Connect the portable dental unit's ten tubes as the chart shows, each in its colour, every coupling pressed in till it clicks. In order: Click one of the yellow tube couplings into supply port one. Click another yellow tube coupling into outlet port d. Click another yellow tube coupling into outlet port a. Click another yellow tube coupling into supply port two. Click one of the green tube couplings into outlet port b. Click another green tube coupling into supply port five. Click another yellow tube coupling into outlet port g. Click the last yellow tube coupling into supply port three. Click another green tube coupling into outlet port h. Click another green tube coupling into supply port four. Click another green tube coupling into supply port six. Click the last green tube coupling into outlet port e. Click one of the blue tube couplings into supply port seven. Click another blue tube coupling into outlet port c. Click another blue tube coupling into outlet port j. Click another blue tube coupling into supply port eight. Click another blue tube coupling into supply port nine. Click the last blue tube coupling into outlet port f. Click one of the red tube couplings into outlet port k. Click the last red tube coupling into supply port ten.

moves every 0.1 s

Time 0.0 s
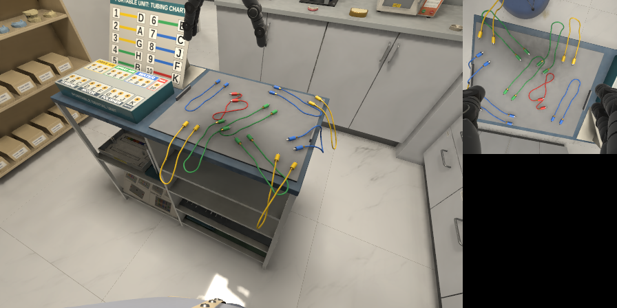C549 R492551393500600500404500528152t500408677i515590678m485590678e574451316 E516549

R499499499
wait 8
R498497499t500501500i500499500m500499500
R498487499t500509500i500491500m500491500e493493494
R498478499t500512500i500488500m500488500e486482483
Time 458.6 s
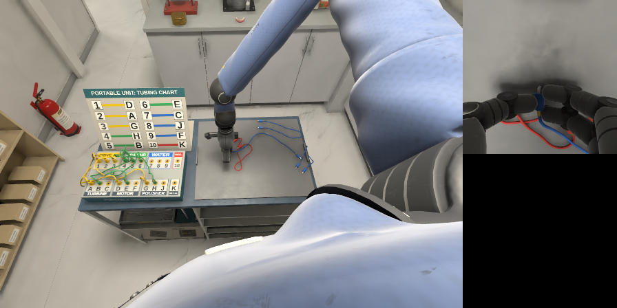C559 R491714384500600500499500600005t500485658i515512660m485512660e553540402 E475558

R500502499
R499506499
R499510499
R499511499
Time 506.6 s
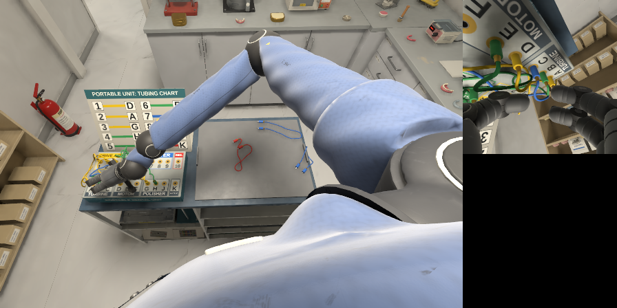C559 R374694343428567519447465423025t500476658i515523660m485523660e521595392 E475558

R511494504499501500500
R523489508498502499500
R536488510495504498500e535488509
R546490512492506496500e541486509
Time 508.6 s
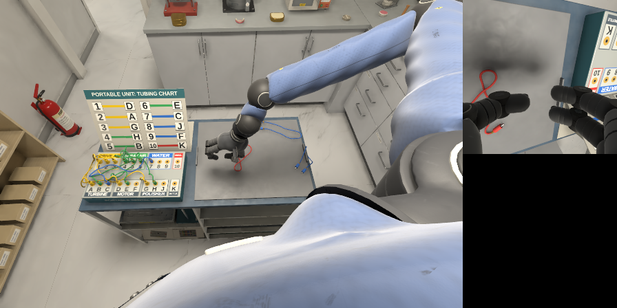C559 R489692368464593510407464499025t500476658i515523660m485523660e618568382 E475558

R559507507494512493500e540488476
R558507508495512493500e538490475
R560508508495512493500e536491473
R559507507495512493500e534491473
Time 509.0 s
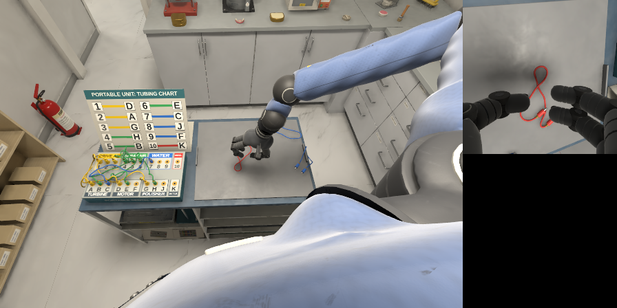C559 R516696372475596507405474519025t500476658i515523660m485523660e635564371 E475558

R559507507495513493500e531492473
R558507508495513493500e530493473
R558507508496512493500e527494473
R559507507497512493500e525494473
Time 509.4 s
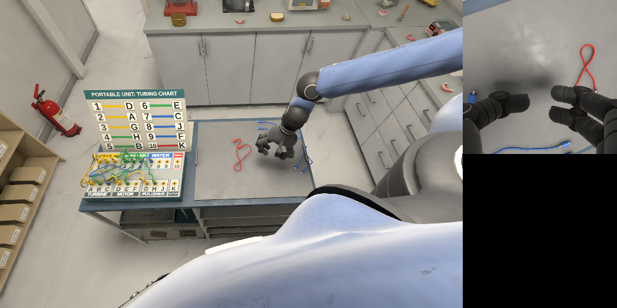C559 R542700376485599504409485539025t500476658i515523660m485523660e648560359 E475558

R559507507497513493500e523494474
R558507508497513492500
R554509507497512492500
R547512506498510493500
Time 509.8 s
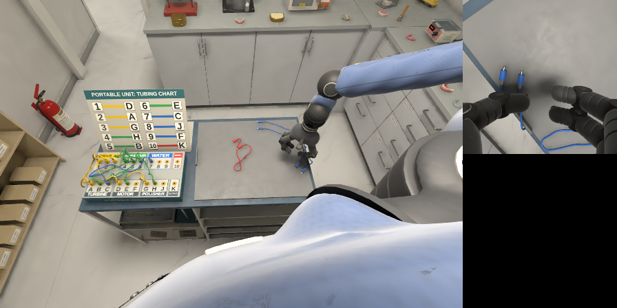C559 R568704380496600501417496556025t500476658i515523660m485523660e657558349 E475558

R534516504499507495500
R520519502500505497500
R508512500
hold
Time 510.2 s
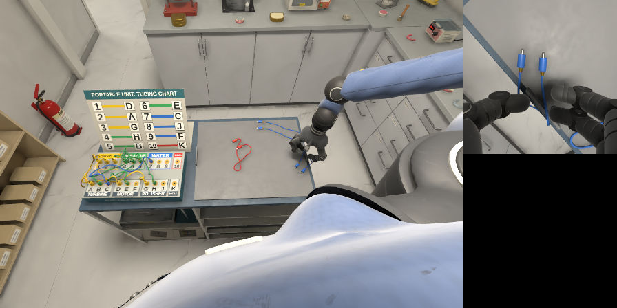C559 R579712381500600500422500563025t500476658i515523660m485523660e658559347 E475558

R499498499500500499500
hold
hold
hold
hold
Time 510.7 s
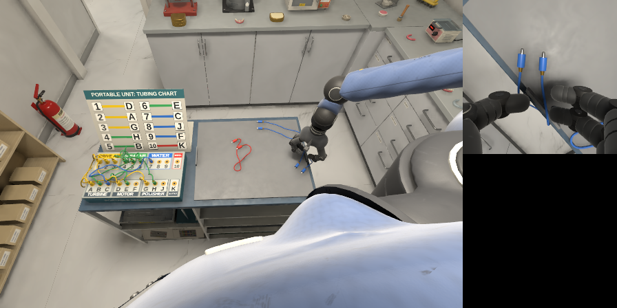C559 R579711382501600500422501563025t500476658i515523660m485523660e658559347 E475558

R496505495501505500500i500499500m500499500
R493512491501509500500t500504499i500496499m500496499
R492517490500511500500t500501500i500499500m500499500
R492519490500511500500t500505498i500496498m500495498e490506512
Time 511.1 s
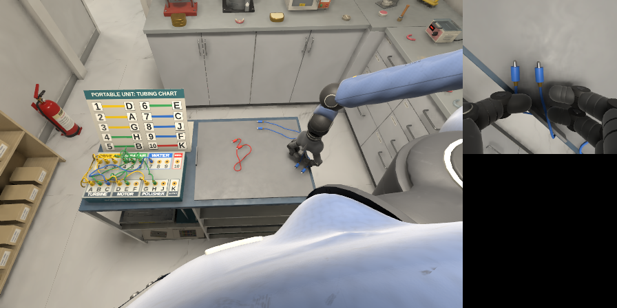C559 R576718379501600500431501573021t500478658i515521659m485521660e656562350 E475558

R495517493t500501500i500499500m500499500
R498512497501502500500t500504499i500496499m500496499
R500507498t500499501i500500501m500500501
R500503498t500498501i500501501m500501501
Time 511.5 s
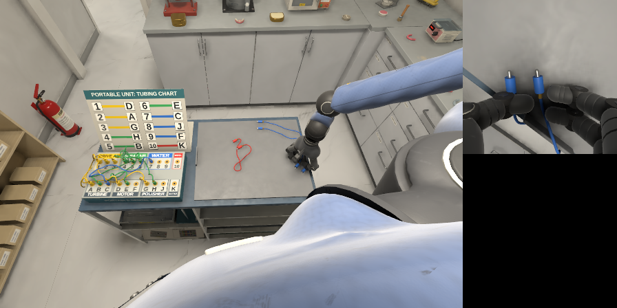C559 R576723378501600501434501575015t500481657i515519659m485518659e653564353 E475558

Rt500497502
R499501499t500496503
R499501499
hold
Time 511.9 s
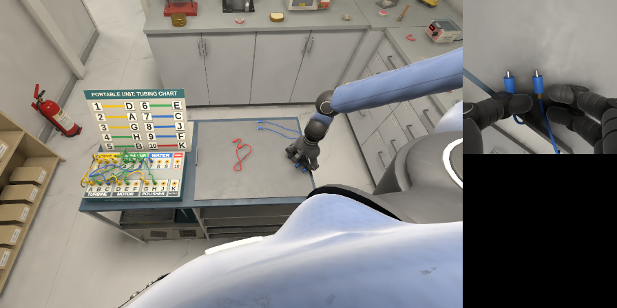C559 R575723378502600500434501575018t500479658i515520660m485520660e652564354 E475558

Rm500501500
Rt500504501i500496500m500495500
R500500498t500505501
Ri500496500
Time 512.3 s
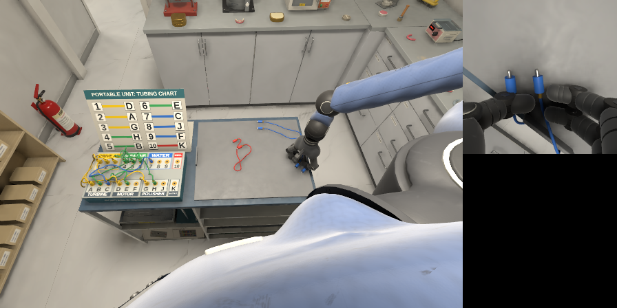C559 R576723378502600500434501575011t500483658i515517660m485516660e652564354 E475558

R499499498t500503501i500496500m500495500
Rt500502501i500496500m500495500
Rt500503500i500496500m500495500
Rt500503500i500495500m500495500
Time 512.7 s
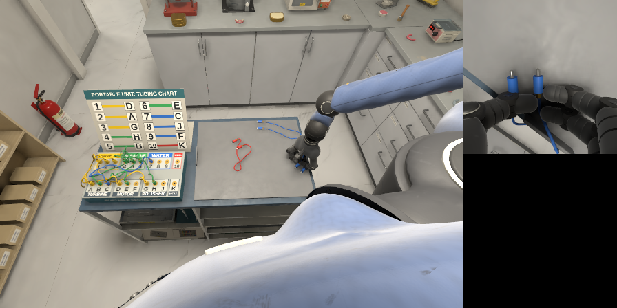C559 R576723378501600500434501575003t500486658i515513660m485511660e652564354 E475558

Rt500504500i500496500m500495500
Rt500500501i500499500m500495500
Rt500498500i500501500m500495500
Rm500494500
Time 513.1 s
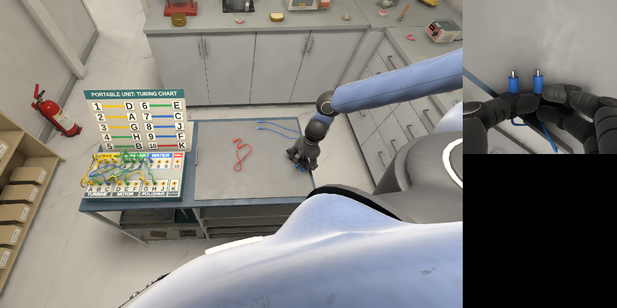C559 R575723378501600500434500575000t500487658i515512660m485506661e653564354 E475558

R499497498t500503498i500497498m500498498
R499493498i500496499
R499490499
R499486499t500504499i500497499
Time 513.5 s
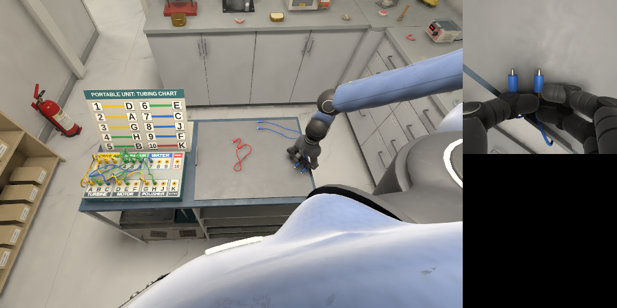C559 R575720378501600501434500575000t500487658i515511660m485506660e654563352 E475558

R499482499m500498499
R500481499t500505498i500496498
R499484499m500497498
R499489499t500505497i500495498
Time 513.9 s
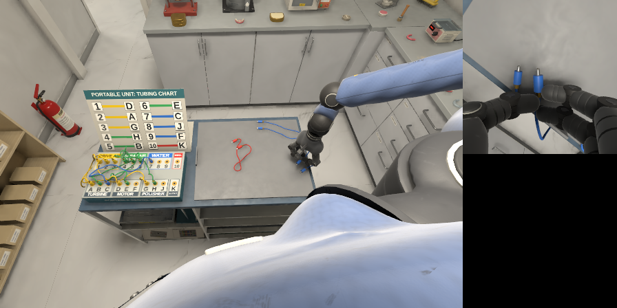C559 R575713378501600501434500575000t500488659i515511660m485506660e656561350 E475558

hold
R500498499t500505497m500497498
hold
hold
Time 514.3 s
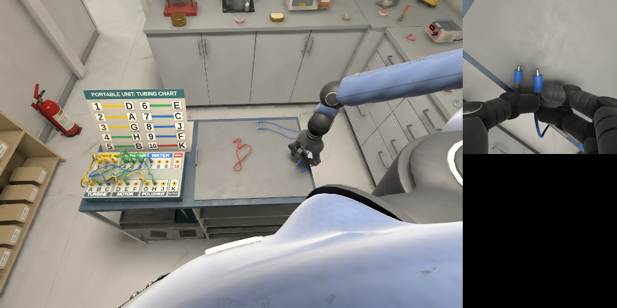C559 R575713378501600501434500575000t500488659i515511660m485506659e657560349 E475558

hold
R500498498
hold
hold
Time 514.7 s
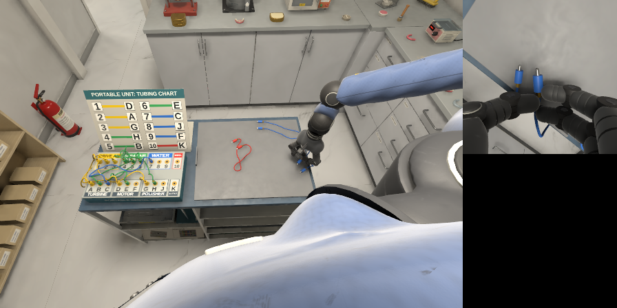C559 R575713378501600501434500575000t500488659i515511660m485505659e657560349 E475558

hold
R499486499
R499470498
R499447495500497502500t500506496m500496498
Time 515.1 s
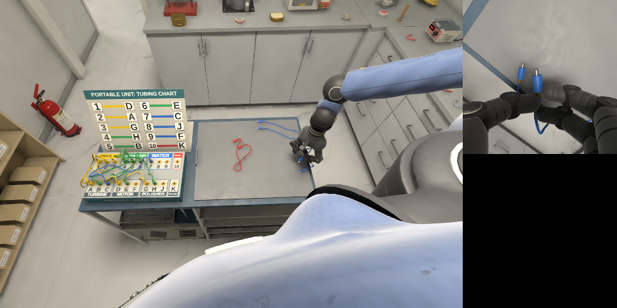C559 R575704377500600501433500575000t500488659i515511660m485505659e659559346 E475558

R498430493500493504500t500507496i500494497
R498430489502489507500t500508495i500493496m500495497
R497438488504487510500t500508495i500493497m500495497
R498442487504486512500
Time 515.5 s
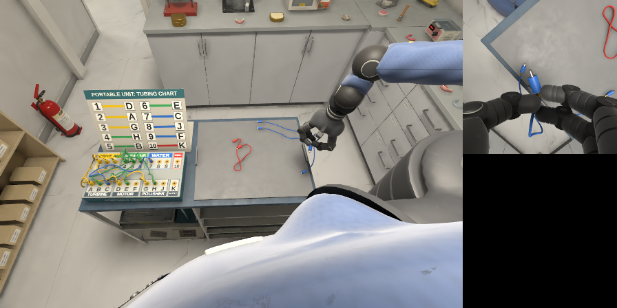C559 R574675373488599505423487562000t500490658i515509659m485505659e672552325 E475558

R498442487506485512500
R497441486508484513500t500507496e524497429
R496438486509484513500t500505498i500496499m500497499e521501426
R496431485510482512500t500503499i500498500m500499500e516506426
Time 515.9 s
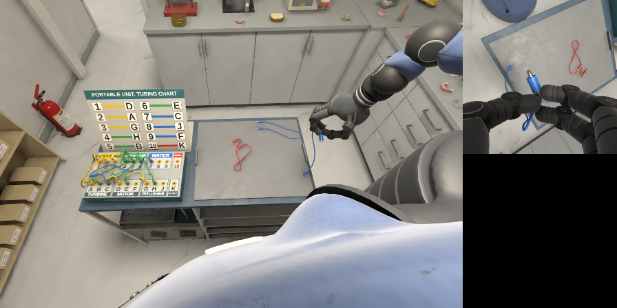C559 R573648368468594512414466539000t500490659i515509660m485505660e683551295 E475558

R496424484512480512500e512508429
R497419486514480510500e507511436
R496419491515480508500e504511455
R488434501513479505500e501505488
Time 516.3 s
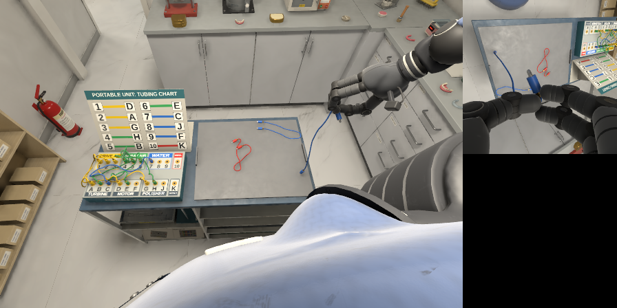C559 R572614364452586519413451503000t500490659i515509660m485505660e686555271 E475558

R479453511511478502500e499502518
R470473520509478501500i500497499m500498499e497498538
R463490524507478500500
R459498525506478500500
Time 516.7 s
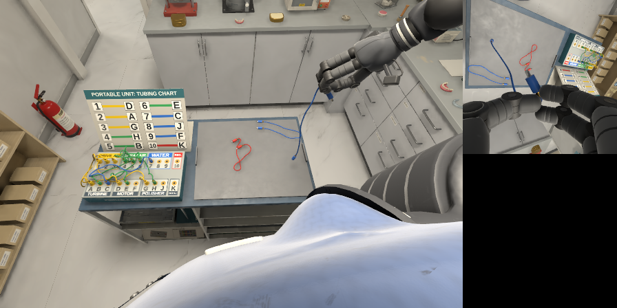C559 R558604371447584513418452468000t500490659i515508660m485505660e685553287 E475558

R459499524507479500500t500503498m500497499
R460498522508479500500t500504498
R461498520509479500500t500504497i500497498m500497498
R462498521509480500500t500505497i500496498m500496498
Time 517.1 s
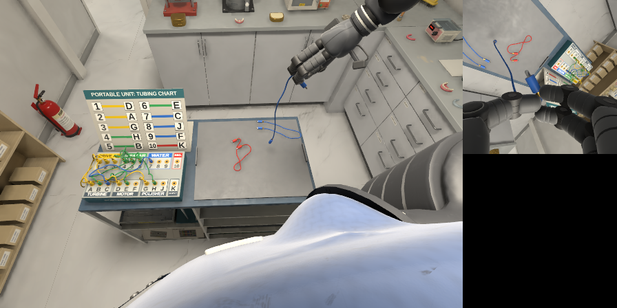C559 R541604381444583504433458438000t500490659i515508660m485504660e678549313 E475558

R462499521509480500500
R462499521509480501500t500506497i500495498
R462498522510481501500t500506496m500495497
R462498522508484501500t500507496i500495497
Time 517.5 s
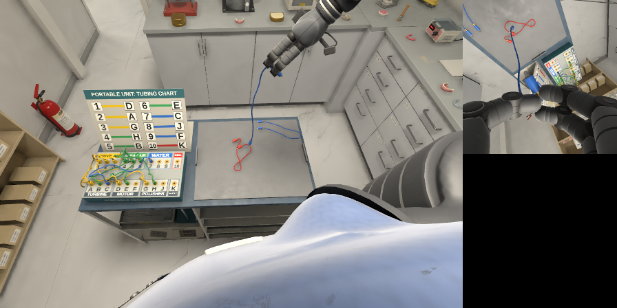C559 R522604393443582497458468415000t500491659i515508660m485504660e664547340 E475558

R462499521506487501500t500505497i500496498m500496498e474494538
R462505520503492501500t500503498i500498498m500497498
R462512520501497502500
R463526518500500503500
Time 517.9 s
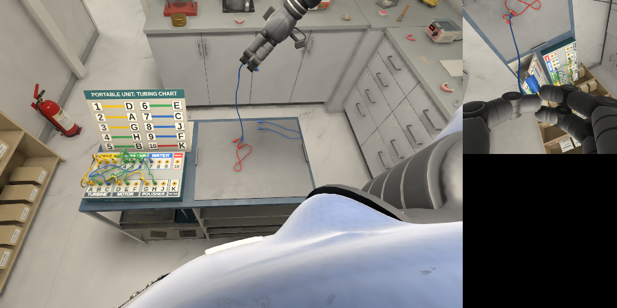C559 R507609401442581494466469411000t500491659i515508660m485504660e654545353 E475558

R465538514501501504500
R461547497501501505500
R455551478501501506500
R444550463501501506500e479520520
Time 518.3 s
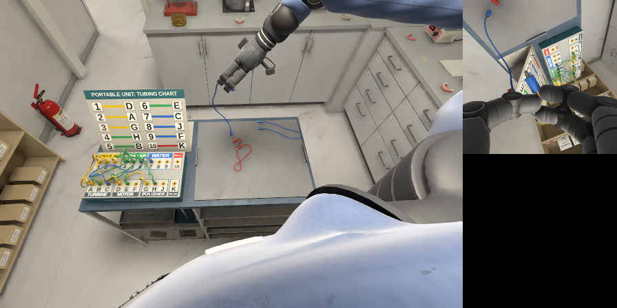C559 R488631398437577494469467411000t500490659i515508660m485504660e645552363 E475558

R434547455501502505500
R429546452501502505500
R429546451502502505500t500504497i500496498e454537531
R431546451503502505500t500505497m500496498e448541529
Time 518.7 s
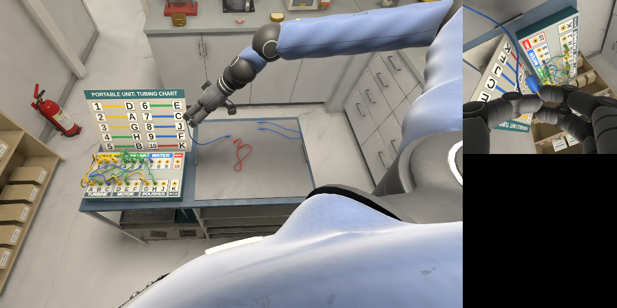C559 R457651378432573496470467411000t500490659i515508660m485504660e625565378 E475558

R432547450504502506500e446551523
R434547448506503507500i500495498e446558516
R437547446507504507500t500506496m500495497e445565508
R448546451507504508500i500495497e457568496
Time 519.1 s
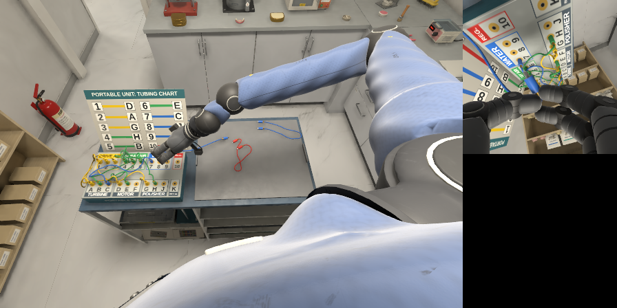C559 R428673356426567504470472409000t500491659i515508660m485504660e598589387 E475558

R463546460507504509500e476568483
R478543471506504508500t500503498i500498499m500497499e489559477
R490539482m500498499
R496533490
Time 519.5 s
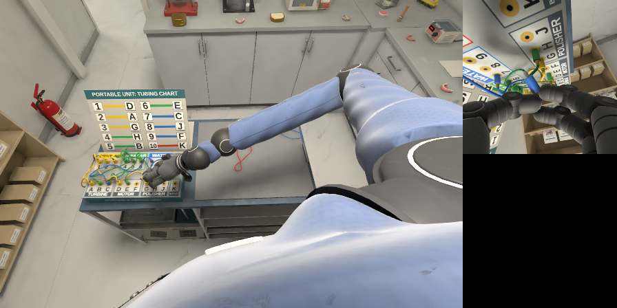C559 R419691346421561510469475408000t500491659i515508660m485503659e589613381 E475558

R499526495
R500518499
hold
hold
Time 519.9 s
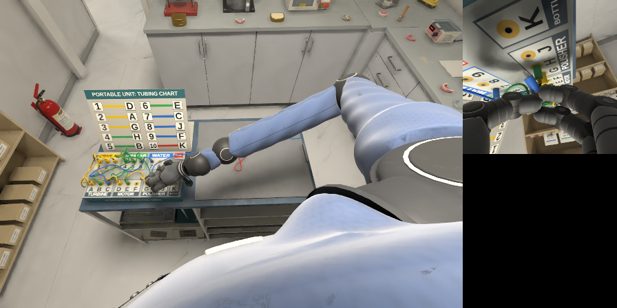C559 R419698346421560511469475408000t500491659i515508660m485503659e588618378 E475558

hold
R500499498
hold
hold
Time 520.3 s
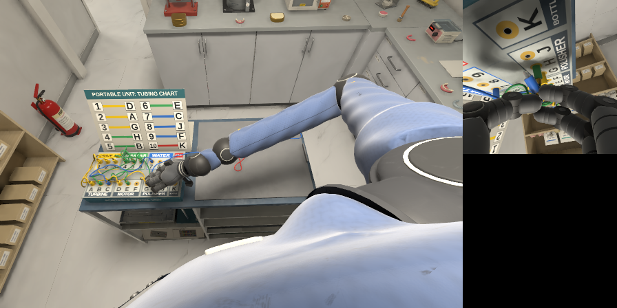C559 R419698346421560511469475408000t500491659i515508660m485503659e588619377 E475558

R500501499497503501500
R500504498493506501500
R501506498491507502500
R501506499491507502500e504503497
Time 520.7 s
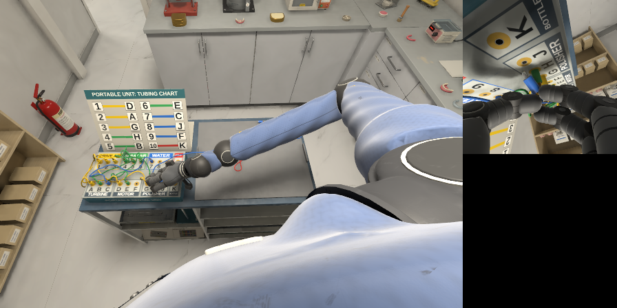C559 R420700346420559511461464415000t500491659i515508660m485503659e590621376 E475558

R501506498495504501500e502501499
R499505499e501502498
R499506499
R500505499
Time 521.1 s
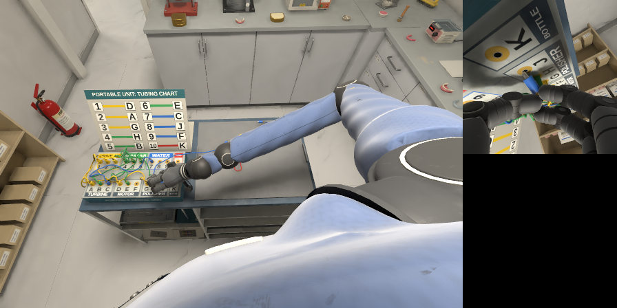C559 R419703346420559511460462417000t500491659i515508660m485503659e589622375 E475558

R501503499
hold
R504500499
R506499499
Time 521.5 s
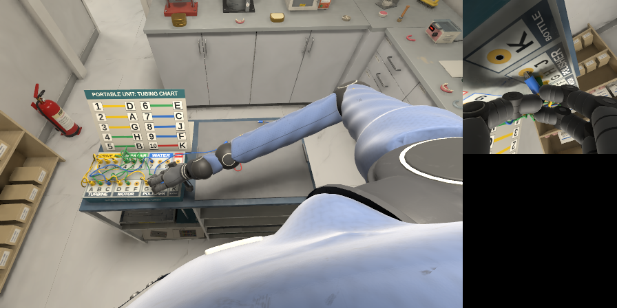C559 R420703346420559511460462417000t500491658i515508660m485503659e590622375 E475558

R508498499
R510498499
R510499499
R509500499t500504498i500495497m500498499
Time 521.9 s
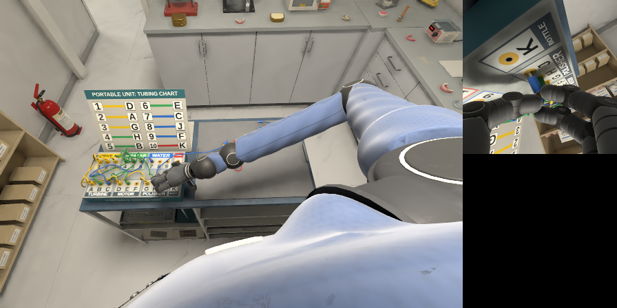C559 R424701346420559511460462417000t500491658i515510661m485503659e594621374 E475558

hold
hold
Rt500504497i500493496m500497499
hold
Rt500505497i500492496
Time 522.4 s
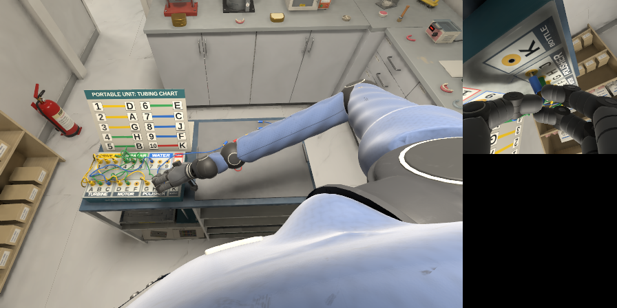C559 R424701346420559511460462417000t500492658i515511661m485502659e595621374 E475558

R502503499t500506496i500491495m500497498
R503504500
R503506500500500499500t500506496i500490495m500496498
R502509499
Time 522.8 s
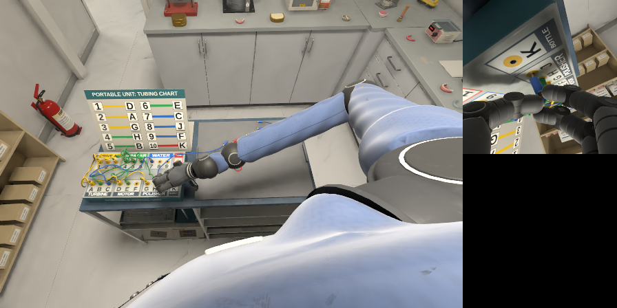C559 R425702346420559511460461417000t500493658i515512662m485502658e595621374 E475558

R501510499t500506496i500489494m500495498
R502511500
R502509500t500507495i500488493m500494497
hold
